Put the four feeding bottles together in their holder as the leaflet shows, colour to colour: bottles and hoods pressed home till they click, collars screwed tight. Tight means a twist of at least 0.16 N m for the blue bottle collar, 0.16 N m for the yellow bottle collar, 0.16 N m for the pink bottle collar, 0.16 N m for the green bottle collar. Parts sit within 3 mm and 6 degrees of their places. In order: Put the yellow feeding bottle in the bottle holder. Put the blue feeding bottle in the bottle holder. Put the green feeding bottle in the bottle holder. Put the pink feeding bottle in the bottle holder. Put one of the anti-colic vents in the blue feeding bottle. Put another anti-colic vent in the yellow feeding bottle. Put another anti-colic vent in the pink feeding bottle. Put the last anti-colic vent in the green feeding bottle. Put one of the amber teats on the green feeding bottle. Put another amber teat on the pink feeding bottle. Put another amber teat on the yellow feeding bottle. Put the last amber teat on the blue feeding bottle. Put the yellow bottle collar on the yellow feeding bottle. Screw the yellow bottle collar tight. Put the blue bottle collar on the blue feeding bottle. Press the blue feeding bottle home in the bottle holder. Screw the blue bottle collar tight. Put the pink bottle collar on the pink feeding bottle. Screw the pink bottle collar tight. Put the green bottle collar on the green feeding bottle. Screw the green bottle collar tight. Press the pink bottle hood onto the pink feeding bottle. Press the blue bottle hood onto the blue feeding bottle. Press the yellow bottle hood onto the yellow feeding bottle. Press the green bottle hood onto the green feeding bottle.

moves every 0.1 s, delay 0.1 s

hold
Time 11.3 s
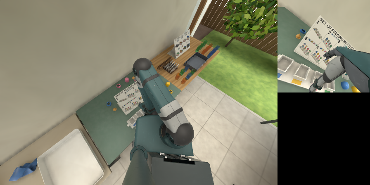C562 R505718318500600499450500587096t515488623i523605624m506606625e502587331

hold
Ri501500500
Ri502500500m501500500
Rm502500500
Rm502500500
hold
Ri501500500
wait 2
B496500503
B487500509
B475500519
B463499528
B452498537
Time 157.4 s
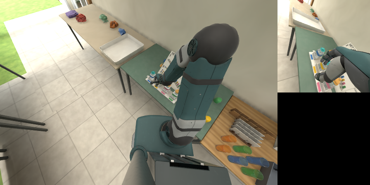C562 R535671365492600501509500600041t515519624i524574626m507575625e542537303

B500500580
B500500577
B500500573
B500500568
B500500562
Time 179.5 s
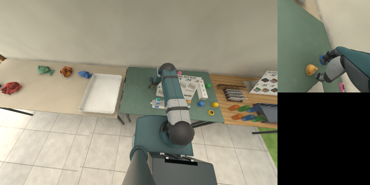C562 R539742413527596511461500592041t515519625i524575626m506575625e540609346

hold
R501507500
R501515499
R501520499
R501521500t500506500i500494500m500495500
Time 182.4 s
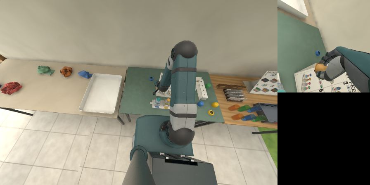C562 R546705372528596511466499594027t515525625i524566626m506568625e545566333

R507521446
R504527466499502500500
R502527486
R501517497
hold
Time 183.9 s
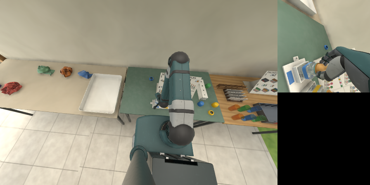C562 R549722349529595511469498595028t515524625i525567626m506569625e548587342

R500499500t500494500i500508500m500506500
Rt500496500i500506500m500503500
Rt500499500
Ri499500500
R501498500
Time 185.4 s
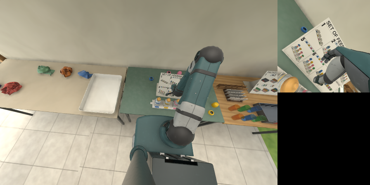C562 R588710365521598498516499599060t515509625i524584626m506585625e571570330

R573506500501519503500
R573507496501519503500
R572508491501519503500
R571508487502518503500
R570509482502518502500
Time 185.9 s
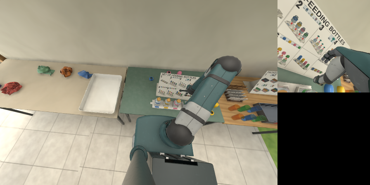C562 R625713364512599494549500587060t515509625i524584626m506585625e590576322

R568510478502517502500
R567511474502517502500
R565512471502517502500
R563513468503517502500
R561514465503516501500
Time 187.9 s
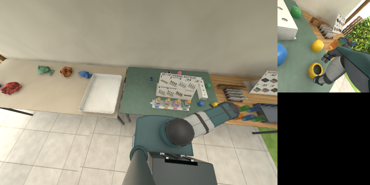C562 R700747322500600500594500534060t515509625i524584626m506585625e621626290

R497518501
R499515501t500506500i500496500m500495500
R500510500
Ri500496500m500495500
Rt500499500i500495500m500495500
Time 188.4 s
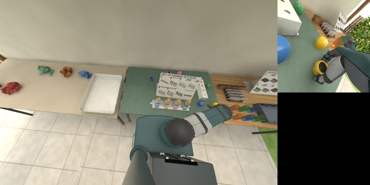C562 R700754323500600500594500535053t515513625i524581626m506581625e620635289

Rm501500500
Rt500504500i500500499m500499500
Rt501508499i500501499
Rm500498499
Ri500497500m500497499
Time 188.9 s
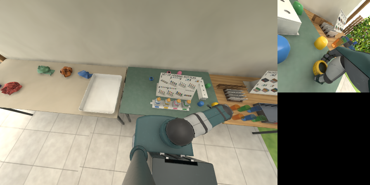C562 R700754323500600500594500535051t515514624i524581625m506580626e620635289

Rt500504500m500495499
hold
Rt500505500m500496500
hold
R499498500
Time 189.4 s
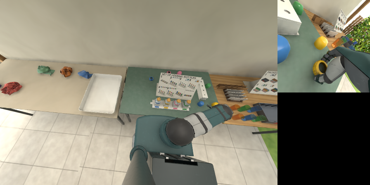C562 R700754323500600500594500535051t515513625i524579625m507579625e619635289

R497485502
R494470505500499500500
R484457514500497500500
R472451522500494500500
R461453529500492500500
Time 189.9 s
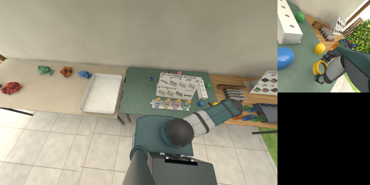C562 R694741327500600500593499537051t515514625i524579625m507579626e621620292

R452459532500491501500
R446466533500491501500
R444470533500490501500
R440474532499489501500
R437476529499489501500
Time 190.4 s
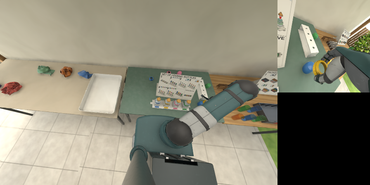C562 R669721342501600500585499552051t515514625i524579625m507579626e614592303

R435479526500489501500
R433481523500489501500
R431483519500488501500
R430483515500488501500
R429485511500488501500
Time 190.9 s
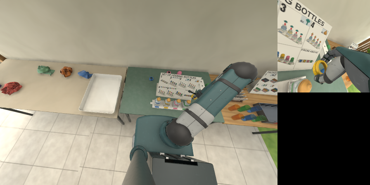C562 R634711353501600500572499569051t515514625i524579625m507579626e600575312

R428487507500487501500
R427490502500486501500
R427493497500486501500
R428498492500486501500
R431505488500486501500
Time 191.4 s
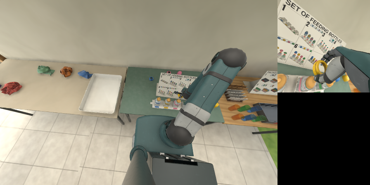C562 R598705353501600500554500584051t515514625i524579625m507579626e583565320

R444515487500489501500
R459524490500492501500
R477529494500495501500
R489527498
R496517500
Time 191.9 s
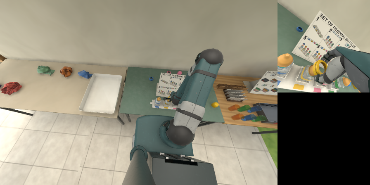C562 R577715347500600500541500591051t515514625i524579625m507579626e574574330

hold
hold
hold
R498506501499497499500
R497511502499494497500
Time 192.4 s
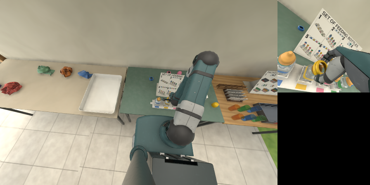C562 R576718347500600500540500592051t515514625i524579625m507579626e574578333

R498512502
R499511501
R500509500
R500506500
R500503500
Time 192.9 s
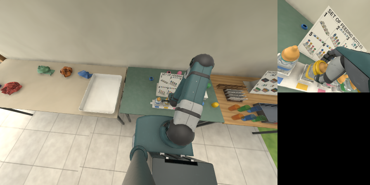C562 R576724348503600499536500593051t515514625i524579625m507579626e574584335

hold
hold
R502500499500511508500t499505499i499499500
R503500499501524517500m500498499
R504501497506536522500
R504501495511543525500t501504500
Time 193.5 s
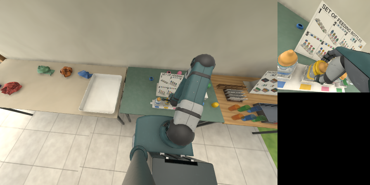C562 R576724347491600500550504586051t514514624i524580625m507580625e575584334

R503502494515543524500
R502502494515538521500t501503500m500498500
R501502496510523513500t500501500i500499500m500499500
R500502498t500499500i500501500m500501500
Rt500496500i500504500m500503500
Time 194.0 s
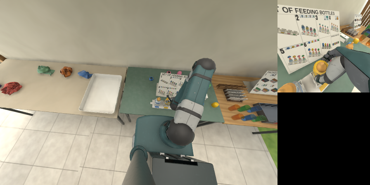C562 R576724347466587537590518540051t514514624i523580625m507581625e580590334

R500501499500500500500
hold
R500500501498498499500t500498500
R500498504490485494500t501499500
R499496506481470488500
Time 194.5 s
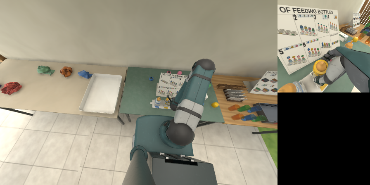C562 R576725347466587536590518540059t513510624i523584625m507584625e580591334

R498496506478458483500t501500500
R497497506480451481500t501500500
R495499505485448479500
R494499504489447477500
R493500501493448475500
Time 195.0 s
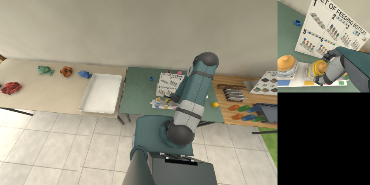C562 R576724348489598486545517588059t515510624i523584625m507584625e574580333

R493500499497449474500
R493501497501454473500
R494502497504461475500t500505500i500495500m500495500
R496502498504477484500
R499501499502495496500t500505500i500495500m500495500
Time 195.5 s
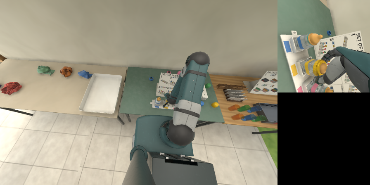C562 R575724347546589498469518594057t515511624i523583625m507583625e568584337

R502500501498514510500t500504500i500501500m500495500
R505500503495530521500t500501500i500499500m499500500
R506499503497542527500t501502500i500498500m499499500
R507500501500549527500
R507500500504552526500t502503500m500497500
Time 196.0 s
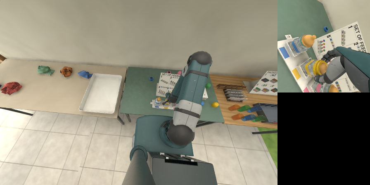C562 R575724348524596485496517599051t514514624i524580625m506580625e570580335

R506500498508553524500
R505501495513553522500
R504502493518551520500
R502503492521546518500
R501503492522538515500t500502500i500499500m500498500
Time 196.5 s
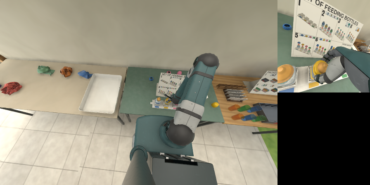C562 R576724348472596507573517566051t515514624i524580626m506580625e577582333

R500503494515523509500t500501500m500499500
R499502498504506502500t500499500i500501500m500501500
R498500502491486494500t500496500i500503500m500503500
R499498505481470488500i500504500m500503500
R498497507479458483500
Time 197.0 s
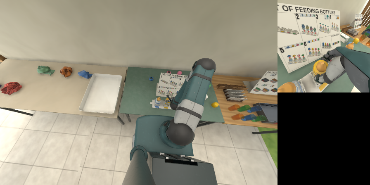C562 R576725347467590529587517546054t515513624i524581626m506583625e579588334

R497497507481451481500t500498500
R495498505484448479500m500499500
R494499503489447478500m500499500
R493500501494448475500
R493500500497449474500
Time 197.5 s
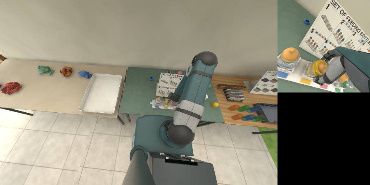C562 R576724347501598482529517594059t515510624i524584626m506584625e573579334

R493501497501454473500
R494502496504462475500
R496501497504477484500
hold
hold
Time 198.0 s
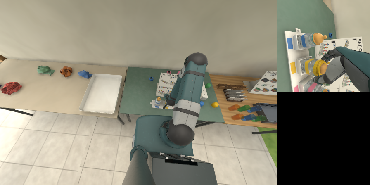C562 R575724347550587502465518592059t515510624i524584626m506584625e568585338

R500501500500500500500
hold
Rt500505500i500496500m500495500
hold
R501500500500502502500t500505500i500495500m500495500
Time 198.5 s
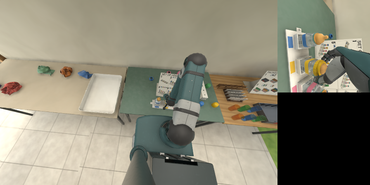C562 R575724347550586503464518592057t515511624i524583626m506583626e567586338

R503500502497515511500t500504500i500499500m500499500
R505500503495531521500t500501500m500499500
R506499503497543527500t501503500i499499500m500498500
R506499502500549527500
R507500500505551525500
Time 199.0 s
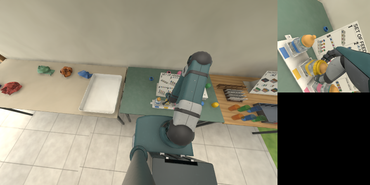C562 R575725348524596484497517599052t514514625i524581626m506580626e570581335

R506500497509553523500
R505501495513552522500
R504502494517551521500
R503503493521546518500
R501503492522538515500t502501500
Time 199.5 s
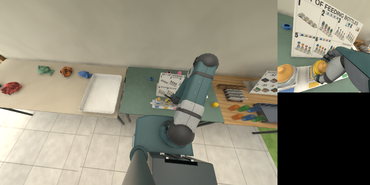C562 R576724348471596507573517566051t514514625i523581626m506581626e577583333

R500503495515522509500t500501500m500499500
R500502498504506502500t500499500i500501500m500501500
R499500502491486494500t499497500i500504500m500503500
R499498505482470488500t499496500m500503500
R498497507479458483500
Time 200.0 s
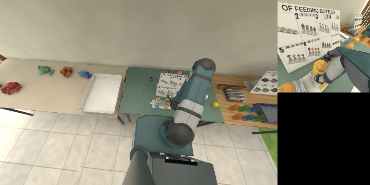C562 R576725347467590529587518546054t515513625i523582626m507583626e579589334

R497497507480451481500t500498500
R495498505484448479500
R494499503489447477500
R493500501494448475500t501500500
R492500500497449474500
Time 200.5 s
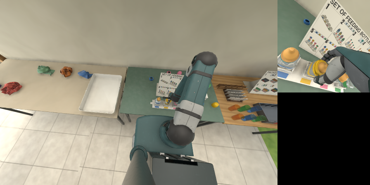C562 R576724347501598482529517594059t514510625i523584626m507584626e573580334

R493501497501454473500
R494502496504462475500t500505500i500496500m500494500
R496502498504477484500
R499501500501494495500i500496500m500494500
R503501501498514510500t500504500i500495500m500494500
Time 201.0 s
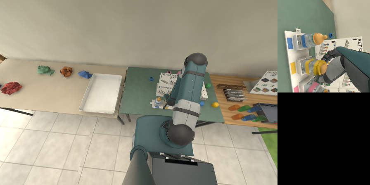C562 R575724347550587502465518592053t515513625i523582626m507580626e568585338

R505500503495531521500t500499500m500499500
R506499503497542527500t501502500i500499500m500497499
R507499501500549527500t501503500
R507500499504552526500
R506501497508553524500
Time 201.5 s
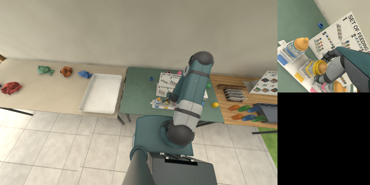C562 R576725348511598482514517598051t514513625i524580626m507579626e572580334

R505501495513552522500
R504502493517551520500
R502503492521546518500
R501503492522538515500t501502500m500497500
R500503494515523509500t500501500m500499500
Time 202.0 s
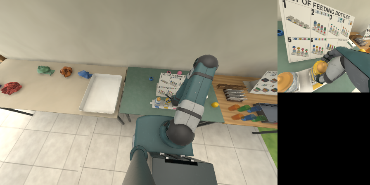C562 R576725347468593519582517555051t515514625i524580626m507580625e578585334

R499503498504506502500t500499500i500501500m500501500
R498500502491486494500t499496500i500504500m500503500
R498498505481470488500i500504500m500503500
R498497507479458483500
R497497507481451481500
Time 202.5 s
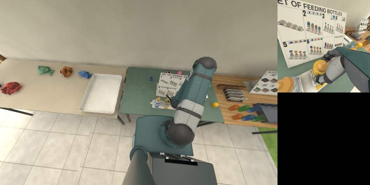C562 R576725347468593518581517556057t514511625i524583626m507583626e579586334

R495498505484448479500t501499500
R494499503489447477500
R493500501494448476500
R493500500497449474500
R493501497501454473500
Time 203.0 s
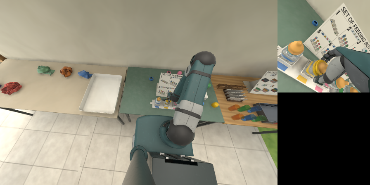C562 R576725348513597482511517598059t515510625i524584626m507584626e572580335

R494502496504462475500
R496501498504477484500m499500500
hold
hold
hold
